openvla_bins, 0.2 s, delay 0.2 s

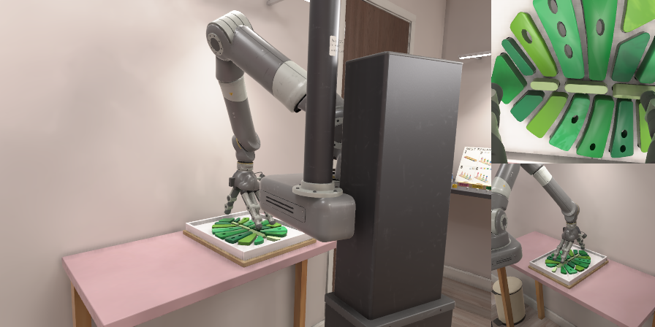R -12 195 1188, -5 99 16, 63 16 -76, 152, tips 0 -93 175, 30 125 156, 0 90 178, -30 125 157. Base. Camera 1259, 1 -99 -12

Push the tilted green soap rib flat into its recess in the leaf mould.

125 128 125 128 128 128 255 128 128 128 128 128 128 128 128 128 128 128 128 128 128 128
